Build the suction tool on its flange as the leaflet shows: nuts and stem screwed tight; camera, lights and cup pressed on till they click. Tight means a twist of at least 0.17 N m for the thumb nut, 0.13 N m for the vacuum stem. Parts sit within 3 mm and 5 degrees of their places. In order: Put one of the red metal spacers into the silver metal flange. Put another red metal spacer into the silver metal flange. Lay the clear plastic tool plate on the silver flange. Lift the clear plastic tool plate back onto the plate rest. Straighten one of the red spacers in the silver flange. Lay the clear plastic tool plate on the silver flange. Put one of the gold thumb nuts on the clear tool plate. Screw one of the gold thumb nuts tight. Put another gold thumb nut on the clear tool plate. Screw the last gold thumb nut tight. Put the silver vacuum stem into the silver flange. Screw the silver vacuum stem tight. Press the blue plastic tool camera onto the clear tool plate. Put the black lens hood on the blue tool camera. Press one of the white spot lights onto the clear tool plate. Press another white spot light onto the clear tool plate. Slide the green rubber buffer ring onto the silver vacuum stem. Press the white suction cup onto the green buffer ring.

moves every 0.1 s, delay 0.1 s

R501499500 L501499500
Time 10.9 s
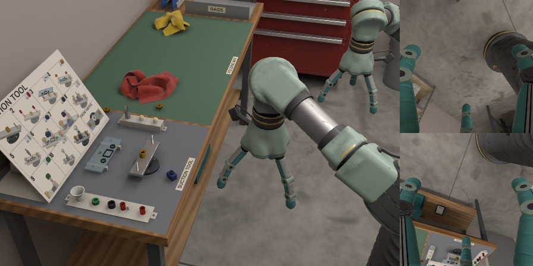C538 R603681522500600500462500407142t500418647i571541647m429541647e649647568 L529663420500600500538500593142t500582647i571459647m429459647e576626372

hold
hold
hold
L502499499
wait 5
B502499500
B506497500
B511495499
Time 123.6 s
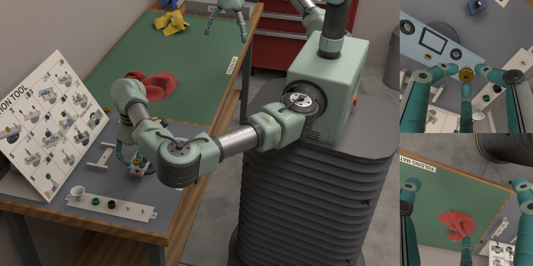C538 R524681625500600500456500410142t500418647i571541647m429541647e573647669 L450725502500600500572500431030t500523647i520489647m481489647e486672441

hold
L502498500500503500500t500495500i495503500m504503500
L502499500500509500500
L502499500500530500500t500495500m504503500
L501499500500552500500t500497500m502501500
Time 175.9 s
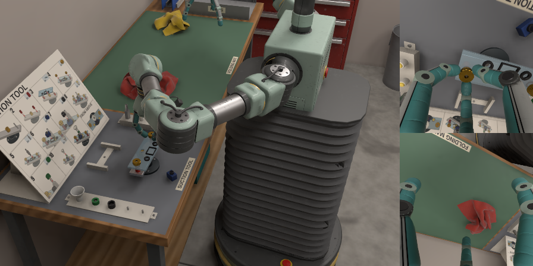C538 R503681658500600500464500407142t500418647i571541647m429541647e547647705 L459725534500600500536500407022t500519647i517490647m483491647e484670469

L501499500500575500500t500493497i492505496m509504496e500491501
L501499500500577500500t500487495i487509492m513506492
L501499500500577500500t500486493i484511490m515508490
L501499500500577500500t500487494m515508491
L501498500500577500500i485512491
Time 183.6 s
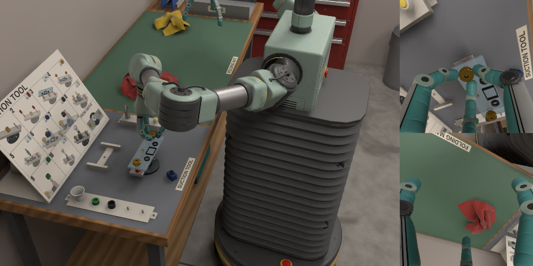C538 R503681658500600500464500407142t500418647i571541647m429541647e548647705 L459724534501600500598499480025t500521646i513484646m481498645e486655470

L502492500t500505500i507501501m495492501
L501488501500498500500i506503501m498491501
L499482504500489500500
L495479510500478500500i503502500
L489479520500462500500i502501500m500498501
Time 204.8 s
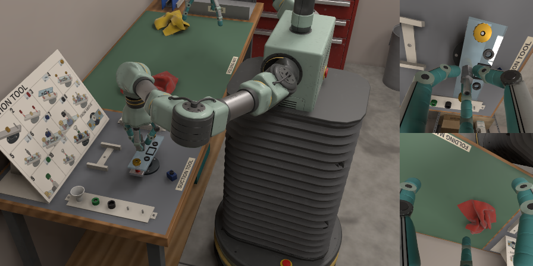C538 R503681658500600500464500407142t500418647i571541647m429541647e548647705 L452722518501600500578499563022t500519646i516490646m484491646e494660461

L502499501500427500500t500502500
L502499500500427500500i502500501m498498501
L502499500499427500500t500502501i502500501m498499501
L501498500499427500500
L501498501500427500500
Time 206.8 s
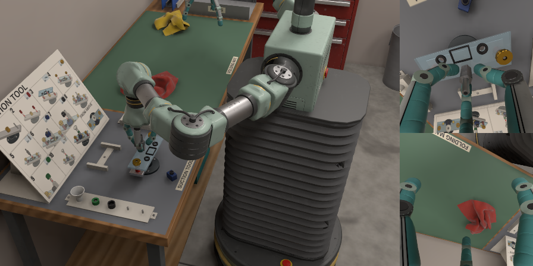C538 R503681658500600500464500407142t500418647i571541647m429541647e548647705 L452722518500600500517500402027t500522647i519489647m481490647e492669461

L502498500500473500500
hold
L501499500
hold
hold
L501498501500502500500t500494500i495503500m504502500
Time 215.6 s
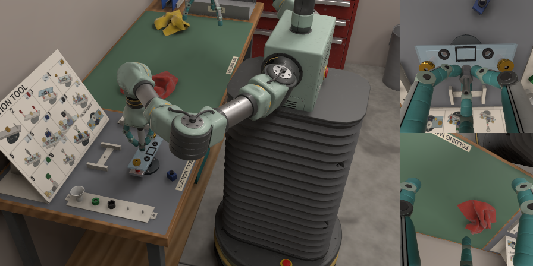C538 R503681658500600500464500407142t500418647i571541647m429541647e547647705 L452722518500600500521500402017t500516647i515491647m487493647e493668461

L502498500500554500500t500499500i497501500m501500500
L501499501500569500500t500495497i495504497m507503497
L501499501500574500500t500491495i491507494m513506493
L501499501500576500500t500489494i488509492m516508491
L501498500500576501500e500493501
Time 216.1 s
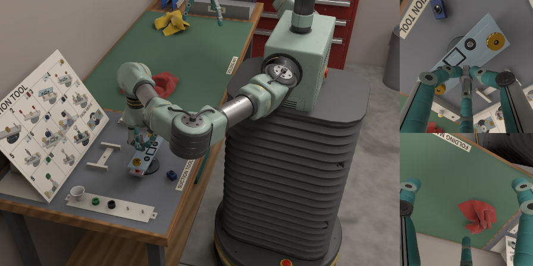C538 R503681658500600500464500407142t500418647i571541647m429541647e547647705 L452722518500600500434500425013t500514647i513492646m487493647e493667461

L501498500500576501500
L501498500500576501500
L501498500500576500500m514507492
L501498500500576500500
L501498500500576500500
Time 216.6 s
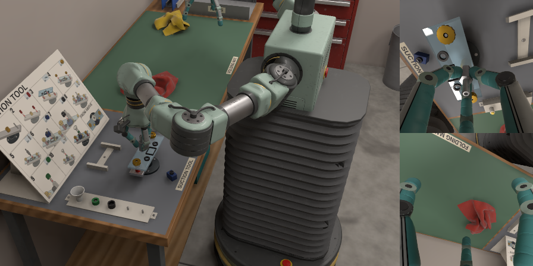C538 R503681658500600500464500407142t500418647i571541647m429541647e547647705 L452722518500600500403500525013t500514646i512492646m487493646e493665460

L501498500500576500500e499493502
L501498500500576501500
L501498500500576500500
L501498500500576500500
L501498500500576500500
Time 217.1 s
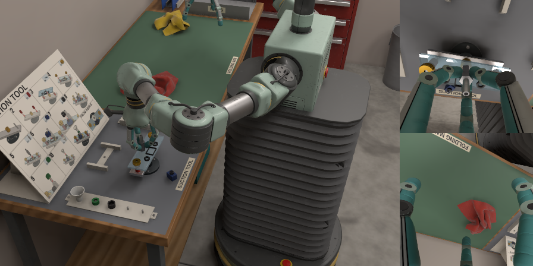C538 R503681658500600500464500407142t500418647i571541647m429541647e547647705 L453723518501600500478500598013t500514646i512492646m487494646e493663461

L501498500500576500500e500493501
L501498500501576500500
L500498500500577500500m515506491
L500498500500577500500
L500498500500576501500e499492503
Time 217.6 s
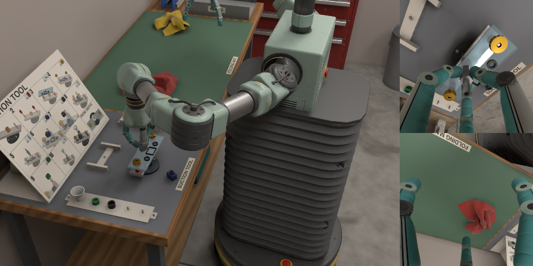C538 R503681658500600500464500407142t500418647i571541647m429541647e547647705 L453723518501600500578500563013t500514647i513493646m488494646e493661461

L501497501500573500500
L501497501500555500500
L501497501500536500500
L501497501500520500500
L501497501500514500500
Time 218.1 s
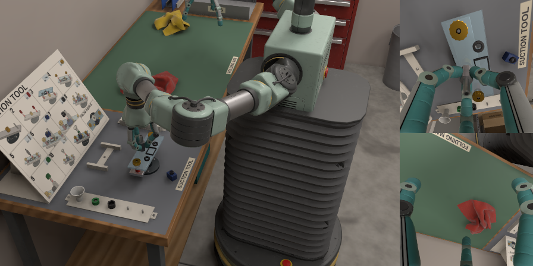C538 R503681658500600500464500407142t500418647i571541647m429541647e547647705 L453723518501600500600499494013t500514646i513493646m488494646e494659461

L501497501500512500500
L501497501500512500500
L501497501500512501500
L501497501500512501500
L501497501500512501500
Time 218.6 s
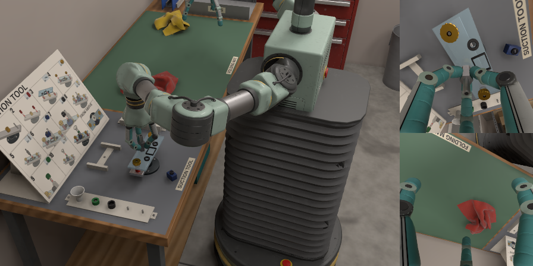C538 R503681658500600500464500407142t500418647i571541647m429541647e547647705 L453723518500600500598499478013t500514647i513493646m488494646e494659461

L501497500500512500500e499495502
L501498502500512500500e499488504
L501498503500512500500e500470510
L502498502500510501500e502462512
hold
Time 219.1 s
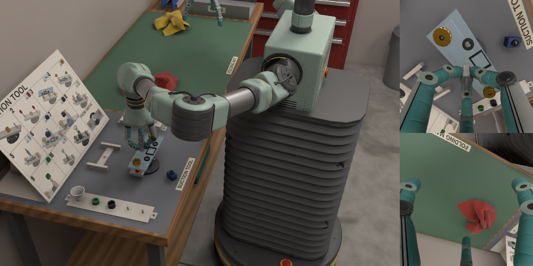C538 R503681658500600500464500407142t500418647i571541647m429541647e547647705 L452723518500600500592500461013t500515647i512493646m487494646e494656462

hold
hold
hold
L501498501500497500500t499491496i492506495m512504494
L501497500500490499500t500497498i497502498m505502498e498504500
L501497501500470499500t500501500i501500500m499500500e496519496
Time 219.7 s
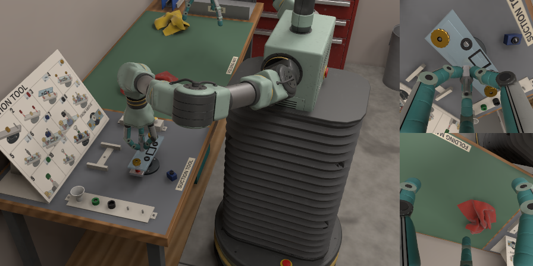C538 R503681658500600500464500407142t500418647i571541647m429541647e548647705 L452723518500600500591500459013t500515647i513493646m488494646e495649464

L501498501500449500500t500502500i501499500m498499500e494534493
L501498500500432500500t500503500i502498500m497499500e495536492
L501498499500426500500t500503499i504497500m497499499
L502498499500424500500t500505499i504497500m496498499
L502499500500425500500m496497500
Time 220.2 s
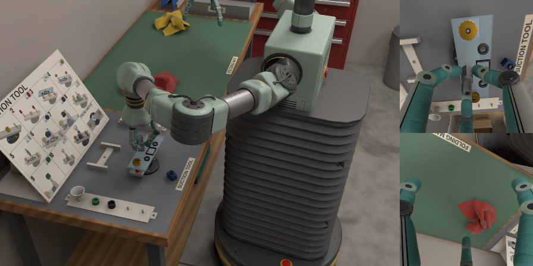C538 R503681658500600500464500407142t500418647i571541647m429541647e547647705 L452722518501600500597499526020t500519647i515491646m484492646e494659461

L502499500500425500500t500502500i502499500
L501499501500425500500i502499501m499499501
L501499500500424500500
L501499500500424500500
L502498500500424500500e498501502
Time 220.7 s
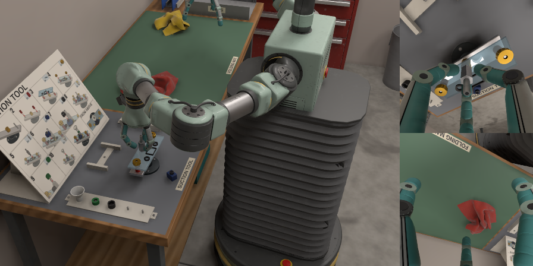C538 R503681658500600500464500407142t500418647i571541647m429541647e547647705 L452722518500600501511499599028t500522646i519489647m481489647e493663461

L502498501499425500500
L501498501499425500500
L501498501499425500500
L501499500500424500500
L501499500500424501500
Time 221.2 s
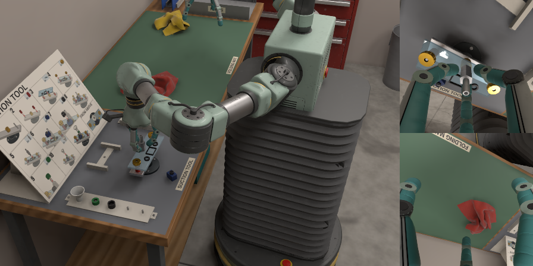C538 R503681658500600500464500407142t500418647i571541647m429541647e547647705 L452722518500600500417500555028t500522646i519489647m481489647e493664461

L502499500500425500500
L501498500500425500500
L502498501500425500500e497501503
L501498501500424500500
L501499501499425500500
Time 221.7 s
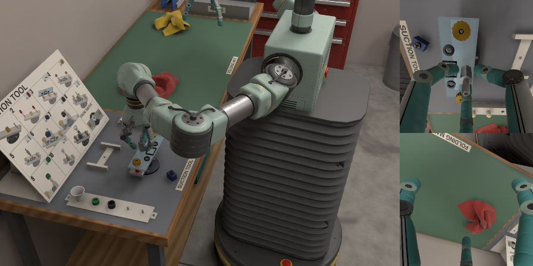C538 R503681658500600500464500407142t500418647i571541647m429541647e548647705 L452722518500600500413500452028t500522646i519489647m481489647e493666460

L501498500500425500500
L501499500500425500500
L501498500500428500500
L502499501500448500500
hold
